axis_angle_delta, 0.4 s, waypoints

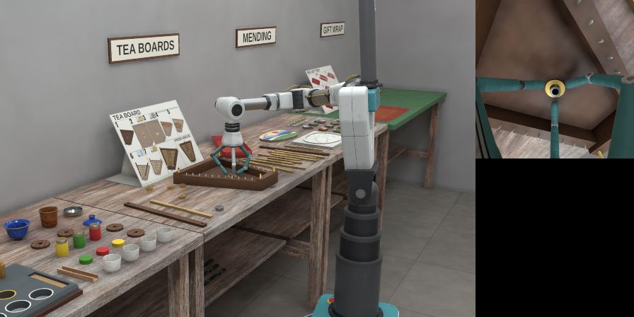R 537 -160 -2, 0 0 -100, -99 11 0, 44, tips 0 -28 167, 25 14 168, -24 14 167. Base. Camera -212 1920 687, 32 -91 -26, -94 -33 1

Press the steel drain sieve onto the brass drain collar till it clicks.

position: 0.0 0.0 9.1; thumb: 0.0 0.0 0.0; index: 0.0 0.0 0.0; middle: 0.1 0.0 0.0
base: 0.0 0.0 0.0
